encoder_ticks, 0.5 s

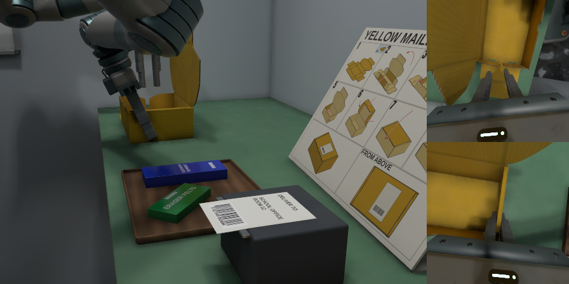R joints 53 -3 -92 87 32 -95 107, 519 129 23, 36 -10 -93, -28 -96 0, 9. L joints 43 42 -40 86 61 -98 -63, 630 362 104, -2 -10 -100, -100 -1 2, 34. Torso joints 837. Base. Camera 118 -777 290, 52 81 -29, 84 -54 -1
2646,2012,1002,3044,2407,963,3267,9,2540,2522,1589,3025,2740,934,1337,34,837,0,0,2048

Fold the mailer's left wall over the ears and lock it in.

2672,2117,1006,3096,2422,1015,3204,8,2537,2462,1628,2983,2658,937,1664,0,836,0,0,2048
